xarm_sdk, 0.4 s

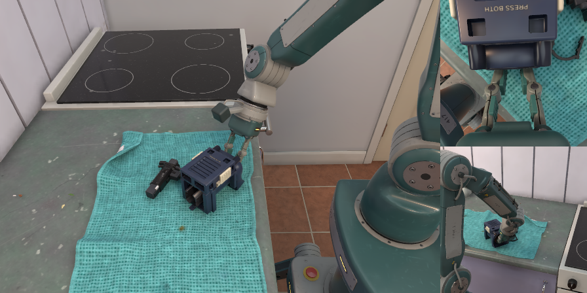R 371 -40 43, 34 42 -84, 79 -62 1, 14. Camera 358 453 507, 5 -76 -65, -100 -5 -3
arm.set_servo_cartesian([371.5, -40.2, 43.2, 179.3, -32.3, 52.2])
arm.set_gripper_position(174)

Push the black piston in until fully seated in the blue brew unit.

arm.set_servo_cartesian([373.3, -38.0, 46.1, 179.3, -32.4, 52.3])
